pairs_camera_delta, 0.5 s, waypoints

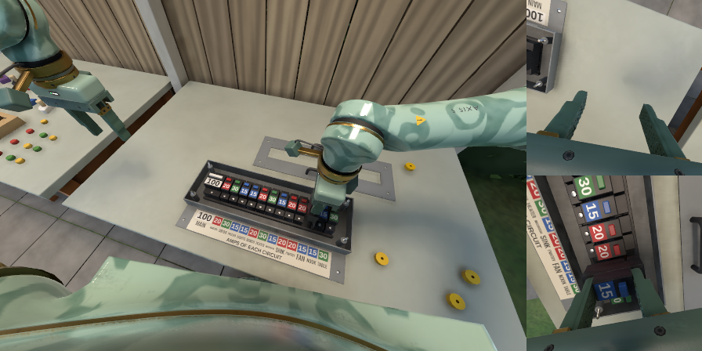R 130 58 418, 1 56 83, 31 -79 53, 43. L -353 -100 402, 0 56 83, -97 -19 12, 66. Base. Head 9 56. Camera 490, 0 -55 -83

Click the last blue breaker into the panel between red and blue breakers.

R: position x=+0 y=+26 z=+38 rotation rx=+0.1 ry=-0.3 rz=-0.3 grip=-12 | L: position x=+1 y=+0 z=+0 | base forward=+0 left=+0 turn_left=+0.0 | head pan=-0.2 tilt=+0.0
